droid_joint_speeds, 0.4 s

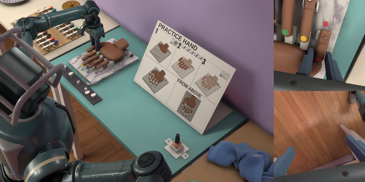R joints 117 28 68 110 65 90 38, 58 -589 950, 0 0 -100, 0 100 0, 110. L joints 104 77 -105 78 -87 91 -165, 432 547 834, -2 0 -100, -26 97 1, 25. Torso joints 249. Base. Camera 32 -912 2045, 27 65 -72, 91 -41 -3

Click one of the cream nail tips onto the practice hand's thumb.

[0.00, 0.00, 0.00, 0.00, 0.00, 0.00, 0.00, 0.00, 0.10, 0.06, 0.07, 0.10, -0.02, 0.16, 0.04, 0.77, 0.000, 0.000, 0.000, 0.000]
